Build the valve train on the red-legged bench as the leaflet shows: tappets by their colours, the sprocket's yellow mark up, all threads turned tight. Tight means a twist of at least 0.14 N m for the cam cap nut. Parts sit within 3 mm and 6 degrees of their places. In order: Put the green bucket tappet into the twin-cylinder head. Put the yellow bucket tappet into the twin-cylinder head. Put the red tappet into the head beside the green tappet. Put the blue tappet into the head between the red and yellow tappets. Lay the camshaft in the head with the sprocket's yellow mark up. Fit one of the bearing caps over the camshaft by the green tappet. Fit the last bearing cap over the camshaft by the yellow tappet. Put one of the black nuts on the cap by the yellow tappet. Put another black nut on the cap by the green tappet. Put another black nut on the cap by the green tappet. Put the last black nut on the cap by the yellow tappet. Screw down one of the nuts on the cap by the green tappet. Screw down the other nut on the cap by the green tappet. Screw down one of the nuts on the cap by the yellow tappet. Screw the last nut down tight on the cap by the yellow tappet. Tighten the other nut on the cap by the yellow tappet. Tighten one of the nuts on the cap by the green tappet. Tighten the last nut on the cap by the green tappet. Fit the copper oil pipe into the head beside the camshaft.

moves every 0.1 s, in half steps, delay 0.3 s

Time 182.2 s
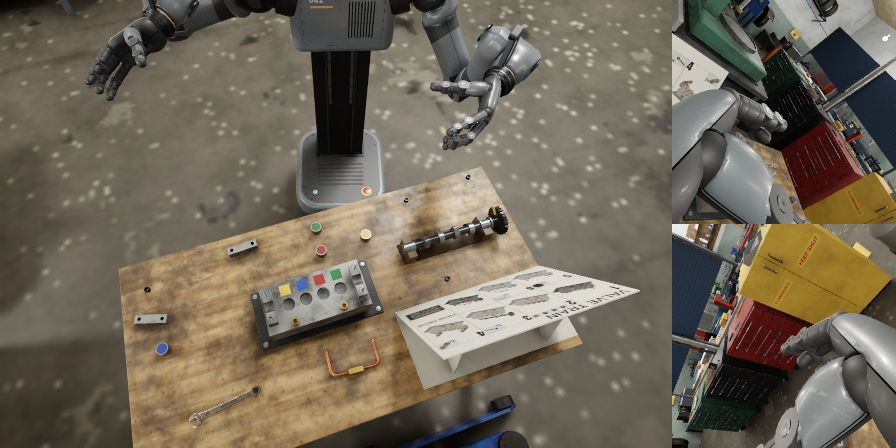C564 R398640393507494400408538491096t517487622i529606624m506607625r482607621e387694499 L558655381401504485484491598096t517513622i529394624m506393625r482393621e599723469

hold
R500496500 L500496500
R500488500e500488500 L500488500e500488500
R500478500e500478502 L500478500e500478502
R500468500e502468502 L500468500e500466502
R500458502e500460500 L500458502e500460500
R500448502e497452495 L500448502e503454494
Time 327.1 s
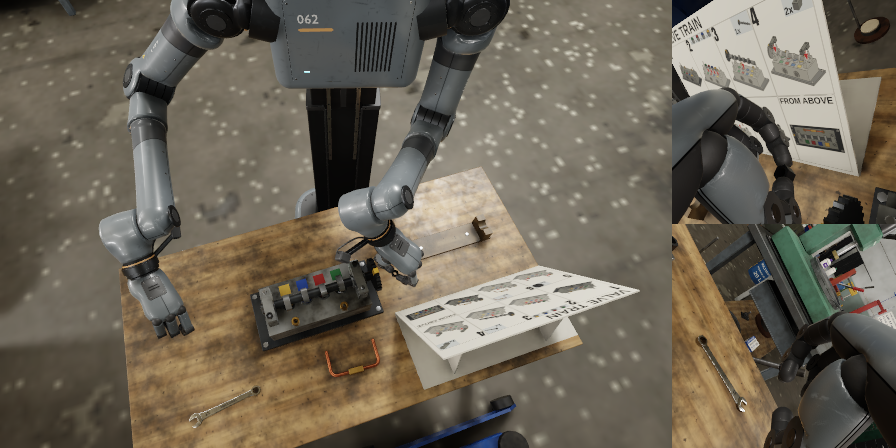C564 R419708285488591461564477427011t517527607i526566609m506544575r487540566e401664409 L535713315500600500412500548001t517468607i525444609m506455564r487458556e561686401

L487526496
hold
hold
hold
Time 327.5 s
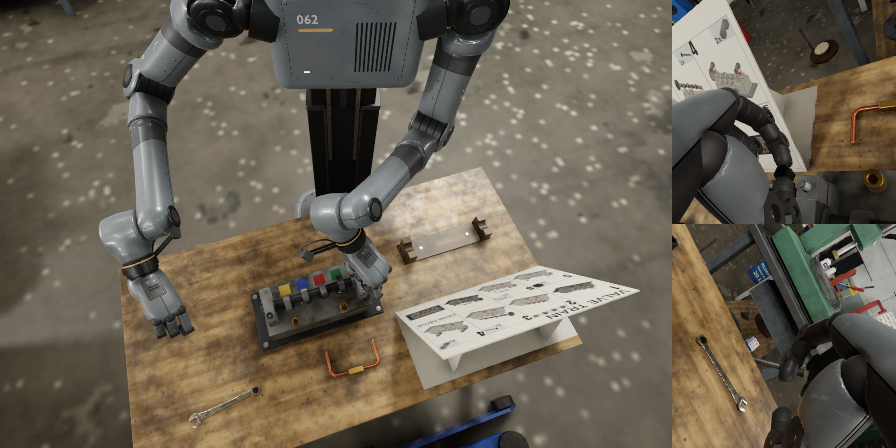C564 R419708285488591461564477427011t517527607i526566609m506544575r487540566e401664409 L520718311501600500424500565001t517468607i525444609m506455564r487458556e560685394

L504506503498500500500
L504512503496500499500
L504512503496500499500
L502508500
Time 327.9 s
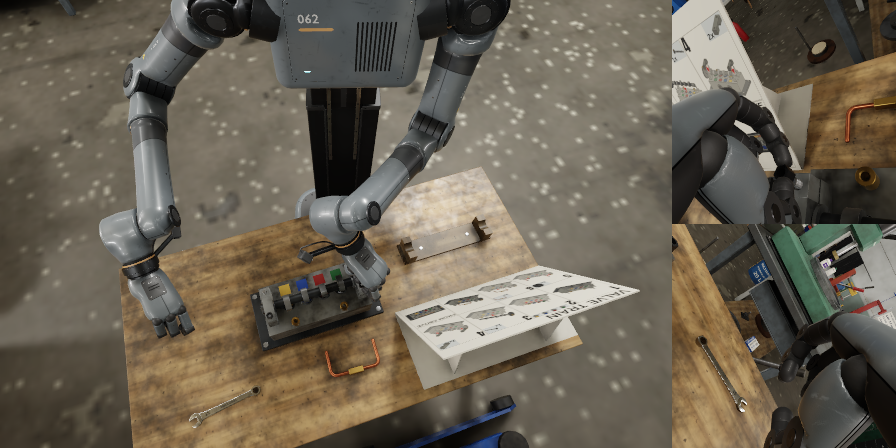C564 R419708285488591461564477427011t517527607i526566609m506544575r487540566e401664409 L520719311500600500424500565001t517468607i525444609m506455564r487458556e560685395

L500508500
L500510500
L500508500
L500506500
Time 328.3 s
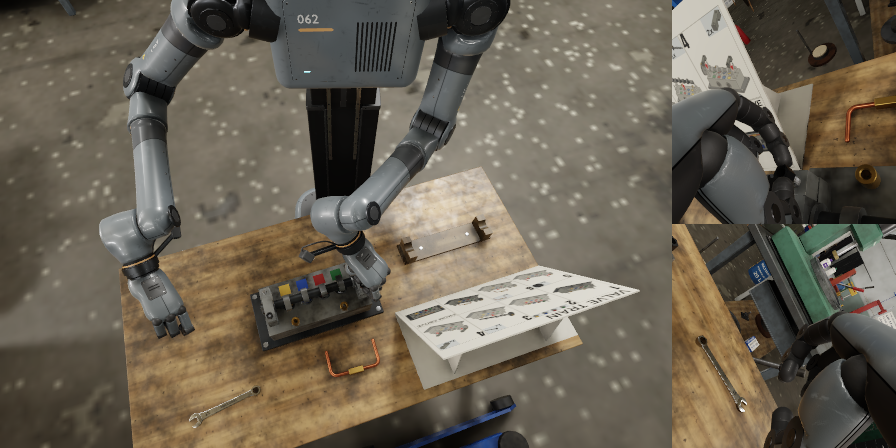C564 R419708285488591461564477427011t517527607i526566609m506544575r487540566e401664409 L520721311500600498424502565001t517468607i525444609m506455564r487458556e561685396

hold
L500502500
L500502500
hold
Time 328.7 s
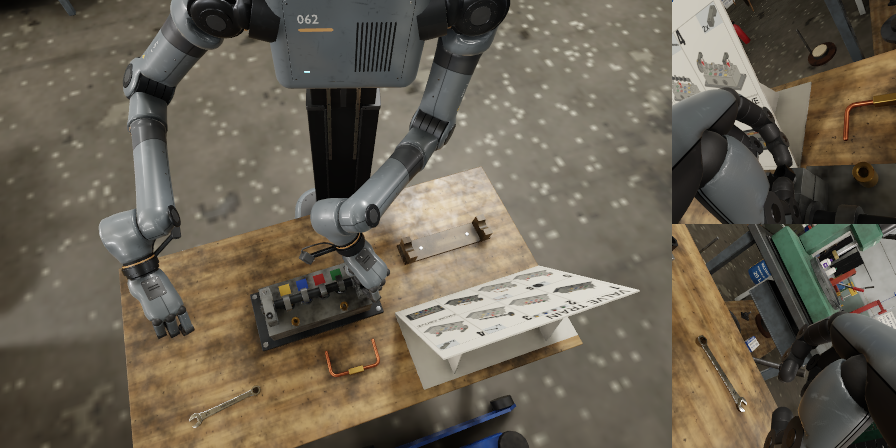C564 R419708285488591461564477427011t517527607i526566609m506544575r487540566e401664409 L520723311500600498424502564001t517468607i525444609m506455564r487458556e561685396

hold
R483500513500506500500t500499500i500501500 Lt501497499i500503499
R462500530500512498500 Lt500500501i500501500
R441508546503522496500 Lt500501500i500499500
R425520555505530495500 Lt500502500i500498500
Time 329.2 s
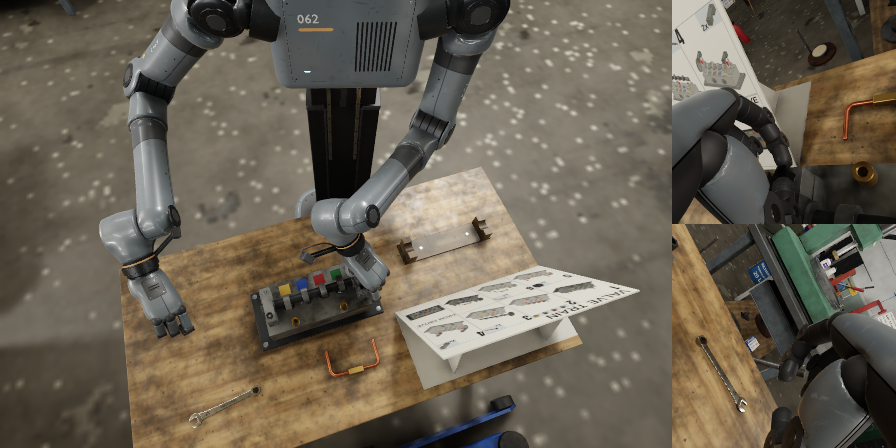C564 R418708286488591461563477426011t517527607i526566609m506544575r487540566e401664410 L520723311500600498424502564002t517468607i525444609m506455564r487458556e561685396

R416532562510536490500 Lt500502500i500497500
R411542563515538486500 L500500500t500503500i500497500
R414552562519536483500 Lt501506500i501492500m500501504r500501504
R418562558524534482500e507504516 L500494500t501503500i501494500m500500506r500501505
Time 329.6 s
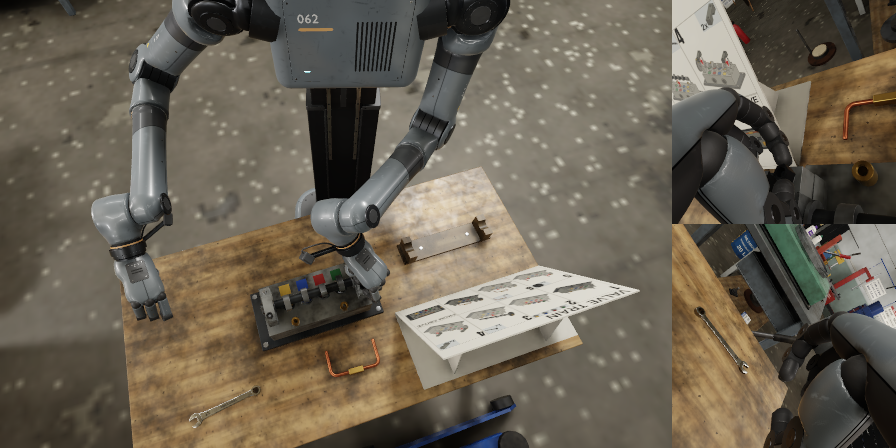C564 R405711296485593466548477416012t517526607i526567609m506544575r487540566e402663419 L520723311500600498424502565004t517470607i525442609m506455564r487458556e561685396

R426574552526530482500e504506499 L502472500m500500506r500500506
R431584544526526482500e501506484 L510450500t500499500m500500506r500501506
R445588537523520486500 L546442504m500500505r500501505
R460590529518514491500 L586446509m500501504
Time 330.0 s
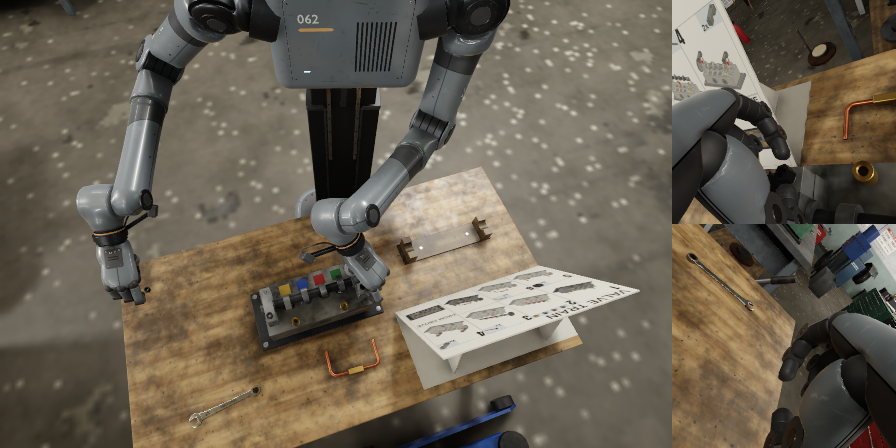C564 R385725311492599486519488403012t517526607i526567609m506544575r487540566e404664426 L520721311500600498424502565012t517474608i526435609m506456569r487459561e561686396

R476578518509508496500 L617458515r500500502
R490558508504504499500 L631472518
R497530504 L629484517m500500501
L619492514e540494560
